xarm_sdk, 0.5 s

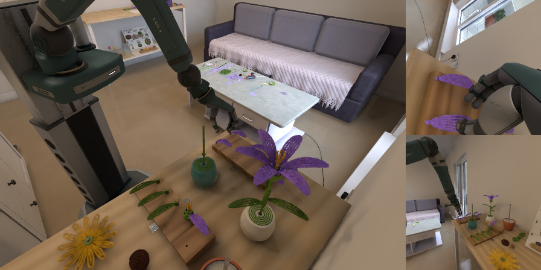R 608 160 942, 18 -23 -96, 79 61 0, 28, tips 15 26 124, 24 68 125, 7 68 125. Base. Camera 823 -403 1443, -35 66 -66, 88 47 -1
arm.set_servo_cartesian([608.3, 160.1, 941.9, -179.9, 16.8, 127.5])
arm.set_gripper_position(244)
arm.move_thumb(15.3, 25.7, 124.1)
arm.move_index(23.9, 68.3, 125.2)
arm.move_middle(6.6, 68.2, 125.2)
base.move(0.0, 0.0, 0.0)

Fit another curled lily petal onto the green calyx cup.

arm.set_servo_cartesian([604.1, 143.2, 907.4, -179.9, 16.0, 124.8])
arm.set_gripper_position(315)
arm.move_thumb(15.3, 20.8, 124.1)
arm.move_index(23.9, 72.1, 125.2)
arm.move_middle(6.6, 72.0, 125.2)
base.move(0.2, 0.0, 0.0)
